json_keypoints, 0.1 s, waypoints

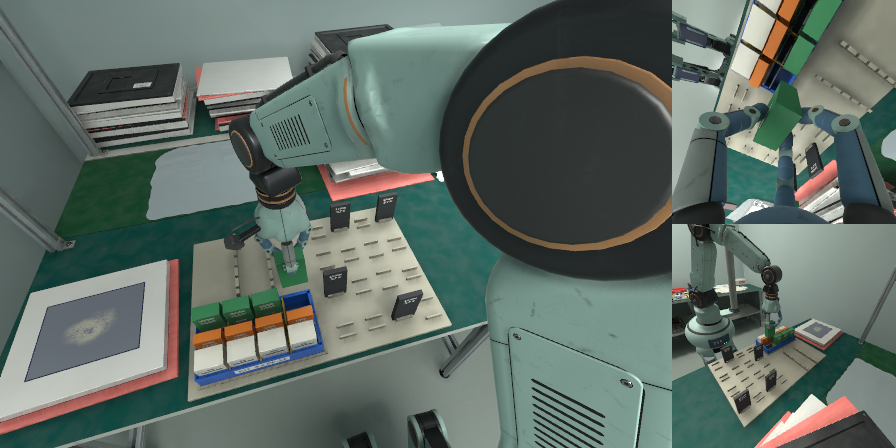R 400 189 957, -5 1 -100, 100 1 -5, 31, tips 0 -28 147, 17 12 145, -16 12 145. Base. Camera 52 190 1437, 63 -17 -75, -26 -96 0
{"arm": {"points": [405.7, 188.1, 1076.8, 374.6, 188.9, 958.2, 425.2, 189.2, 955.7], "thumb": [0.0, -28.5, 146.6], "index": [17.3, 12.1, 144.7], "middle": [-16.2, 12.1, 145.3]}, "base": [0.0, 0.0, 0.000]}

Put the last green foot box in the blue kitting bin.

{"arm": {"points": [400.6, 190.3, 1071.1, 376.0, 191.5, 952.3, 411.8, 191.7, 950.3], "thumb": [0.0, -21.5, 144.2], "index": [14.3, 8.3, 143.0], "middle": [-12.4, 7.1, 143.3]}, "base": [-0.4, 0.6, 0.000]}
